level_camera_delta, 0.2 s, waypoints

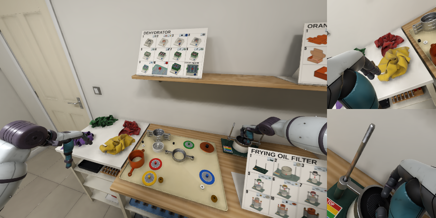R 599 581 612, 1 100 4, 22 -4 97, 12, tips 24 34 134, 26 79 136, 9 54 93. L -443 472 404, 0 100 0, -7 0 -100, 119, tips 21 14 152, 30 -130 154, 6 -130 154. Base. Camera 683, 0 47 88, 100 0 0

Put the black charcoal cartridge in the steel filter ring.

R497454499500500500498t500502499i500501499m500500500 L500500500 B500500500
